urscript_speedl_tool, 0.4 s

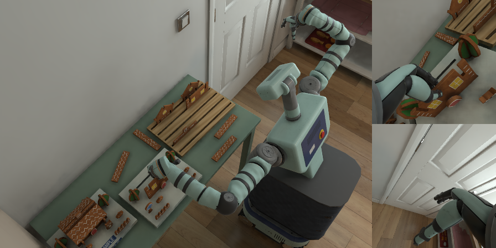R 465 1352 1446, 0 100 0, -41 0 91, 81, tips 13 -10 103, 18 89 104, 3 90 105. L -188 1552 750, 12 99 -12, 75 -17 -64, 4, tips 13 -31 104, 18 -47 106, 3 -47 105. Base. Camera 1647, -3 83 55, 100 4 0

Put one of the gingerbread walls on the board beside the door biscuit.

speedl(in_tool([0.000, 0.000, 0.000, 0.00, 0.00, 0.00]), a=5) # right
rq_move(0) # right
set_thumb([0.000, 0.000, 0.000]) # right
set_index([0.000, 0.000, 0.000]) # right
set_middle([0.000, 0.000, 0.000]) # right
speedl(in_tool([0.001, 0.023, 0.012, 0.31, -0.01, -0.01]), a=5) # left
rq_move(255) # left
set_thumb([0.000, 0.000, 0.000]) # left
set_index([0.000, 0.000, 0.000]) # left
set_middle([0.000, 0.000, 0.000]) # left
set_base([0.000, 0.000, 0.000])
